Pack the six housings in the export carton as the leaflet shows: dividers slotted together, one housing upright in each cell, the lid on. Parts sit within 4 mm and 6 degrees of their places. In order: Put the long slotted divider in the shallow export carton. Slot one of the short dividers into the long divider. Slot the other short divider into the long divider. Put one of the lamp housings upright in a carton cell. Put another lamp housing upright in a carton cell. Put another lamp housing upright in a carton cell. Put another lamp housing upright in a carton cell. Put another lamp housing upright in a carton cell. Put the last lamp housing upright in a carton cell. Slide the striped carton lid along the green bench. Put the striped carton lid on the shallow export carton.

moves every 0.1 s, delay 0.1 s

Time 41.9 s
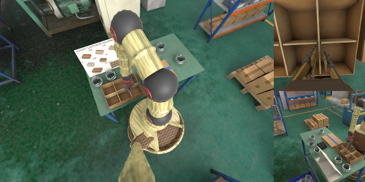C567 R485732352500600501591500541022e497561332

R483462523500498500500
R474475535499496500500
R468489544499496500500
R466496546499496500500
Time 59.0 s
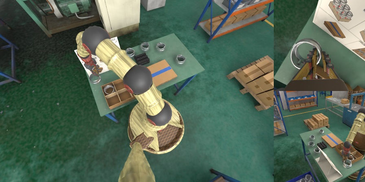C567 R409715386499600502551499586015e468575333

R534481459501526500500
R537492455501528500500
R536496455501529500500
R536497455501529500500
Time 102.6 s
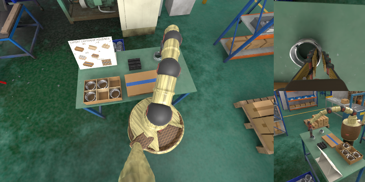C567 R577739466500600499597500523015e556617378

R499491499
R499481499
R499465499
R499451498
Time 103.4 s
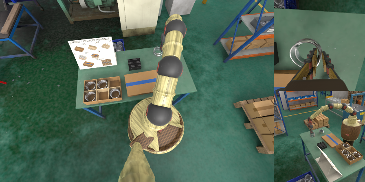C567 R571714462500600500597500526015e552594371

R452486467498493501500
R450493465498492502500
R450496465498492502500
R451497466499492502500
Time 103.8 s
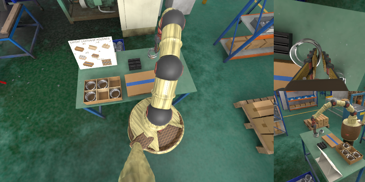C567 R552711449499600499593501536015e542581365

R451498465499492502500
R451497465498492502500
R450497465498492502500
R450497466498492502500
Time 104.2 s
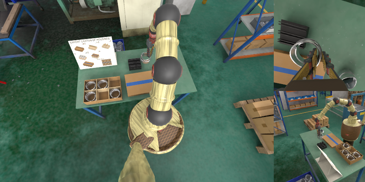C567 R532711436498600497589503546015e533573359

R451498465499492502500
R451498465499492502500
R451497465499492502500
R451497465498492502500
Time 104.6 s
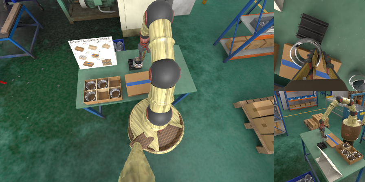C567 R513711423497600496583505555015e523567353

R451497466499492502500
R451498465499492502500
R451498466499492502500
R451497466498492502500
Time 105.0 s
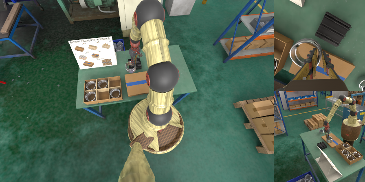C567 R493711410496600495576506564015e513563347

R451498465498492502500
R451498466499492502500
R451498465499492502500
R451498466499492502500
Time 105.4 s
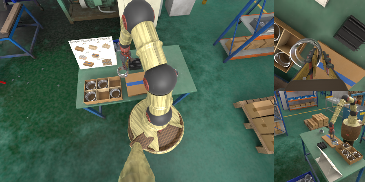C567 R474711397495600493569508572015e503561341

R453500468498493502500
R457506470498493502500
R466512476499494502500
R479516485
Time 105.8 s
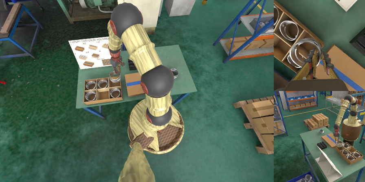C567 R457714386495600492561510578015e494562337

R491514493499499502500
hold
hold
hold
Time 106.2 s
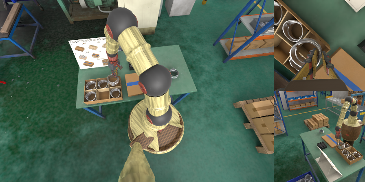C567 R454718384493599491560511579015e492565338

hold
hold
hold
R502499501
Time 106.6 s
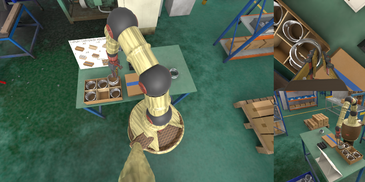C567 R454718384493599491560511579015e492565338

hold
R502498501
hold
hold
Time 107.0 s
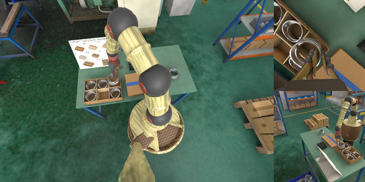C567 R454718385493599491560511579015e492565339

hold
R503503498500501500500
R505508497500503500500
R505510497
R503507499
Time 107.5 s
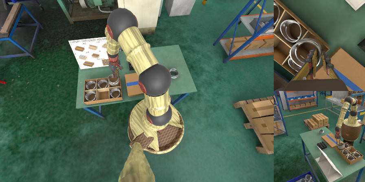C567 R455721384493599491562511577015e492567340

R503504501
R504503502500500499500
R502503500503500497500
R500504497506500495500
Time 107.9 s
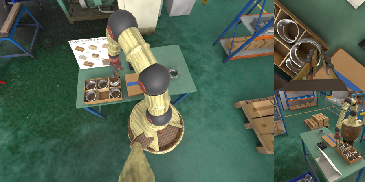C567 R456724385495600492563509577015e491568340

R498509495507500495500
R498513495505500497500
R499519497
R500521499
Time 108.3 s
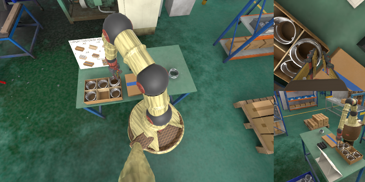C567 R455729384500600500563500578015e487571340

R502522500500500500500
R502519500
R501513499
R501507499
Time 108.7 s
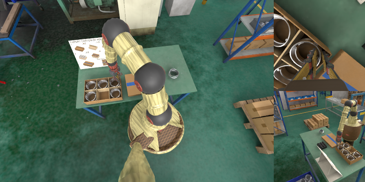C567 R455738383501600500563500578015e484577342

R501502499
hold
hold
R501500499500500500510
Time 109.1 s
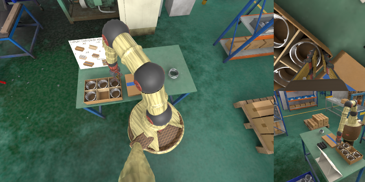C567 R455739384500600499563500578015e484578343

R501500499500500500507
hold
hold
hold
hold
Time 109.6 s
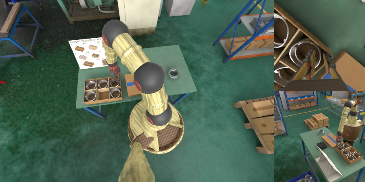C567 R455739384500600499563500578023e484578343

R502491500
R502481500
R505467501
R512456501500502500500
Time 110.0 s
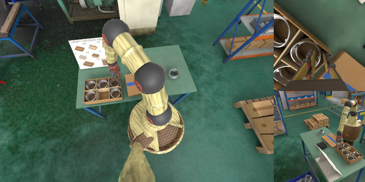C567 R455735383500600500563500578022e486573341

R527457503500505500500
R544469504500509500500
R557485506499511500500
R561495508499512500500
